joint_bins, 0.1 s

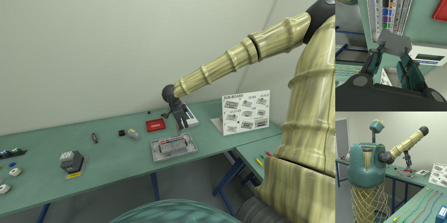R joints 143 37 34 129 -76 -73 -11, 572 -258 202, 3 -35 -93, 98 -16 10, 43. Torso joints 675. Base. Camera 132 -26 675, 75 -23 -62, -30 -96 0

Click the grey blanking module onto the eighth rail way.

127 128 125 130 124 125 121 76 128 128 128 128
